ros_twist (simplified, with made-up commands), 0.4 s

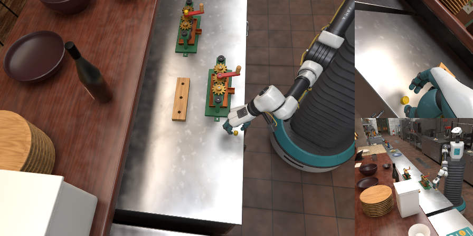R 628 -305 46, 0 0 -100, 71 -70 0, 33, tips 15 23 124, 24 71 125, 7 71 125, -10 40 66, -21 39 60. Base. Camera 1064 -138 1078, -29 -35 -89, -61 79 -11

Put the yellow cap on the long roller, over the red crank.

twist: {linear: {x: 0.000, y: 0.001, z: -0.007}, angular: {x: 0.00, y: 0.00, z: -0.01}}
gripper: {position: 0.033}
thumb: {thumb_x: 0.000, thumb_y: 0.000, thumb_z: 0.000}
index: {index_x: 0.000, index_y: 0.000, index_z: 0.000}
middle: {middle_x: 0.000, middle_y: 0.000, middle_z: 0.000}
ring: {ring_x: 0.000, ring_y: 0.000, ring_z: 0.000}
little: {little_x: 0.000, little_y: 0.000, little_z: 0.000}
cmd_vel: {linear: {x: 0.000, y: 0.000}, angular: {z: 0.000}}
